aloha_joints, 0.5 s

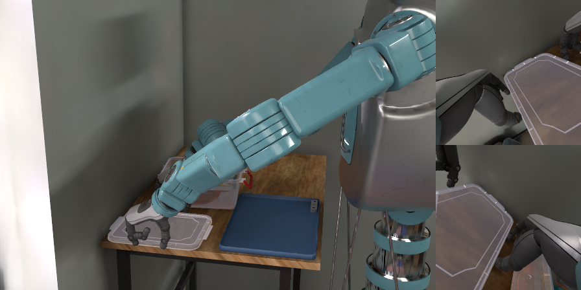R joints 41 -1 -49 66 -3 -66 51, 559 -17 15, 0 0 -100, 100 -1 0, 32, tips 14 15 124, 15 79 125, 6 44 74. L joints 70 38 -103 80 31 -27 87, 561 170 15, 0 -30 -95, -100 1 0, 32, tips 14 -14 124, 15 -79 125, 6 -44 75. Torso joints 322. Base. Camera 192 1244 598, 19 -94 -30, -98 -20 1
[1.217, 0.658, -1.798, 1.388, 0.536, -0.471, 1.520, 0.33, 0.014, -0.014, 0.124, 0.015, -0.079, 0.125, 0.006, -0.044, 0.075, 0.714, -0.013, -0.858, 1.155, -0.056, -1.144, 0.888, 0.33, 0.014, 0.015, 0.124, 0.015, 0.079, 0.125, 0.006, 0.044, 0.074, 0.322, 0.000, 0.000, 0.000]

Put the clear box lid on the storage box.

[1.295, 0.697, -1.828, 1.488, 0.578, -0.520, 1.526, 0.35, 0.017, -0.013, 0.125, 0.015, -0.079, 0.126, 0.006, -0.043, 0.074, 0.727, -0.001, -0.844, 1.253, -0.032, -1.237, 0.862, 0.34, 0.018, 0.013, 0.125, 0.015, 0.079, 0.125, 0.006, 0.044, 0.074, 0.322, 0.000, 0.000, 0.000]
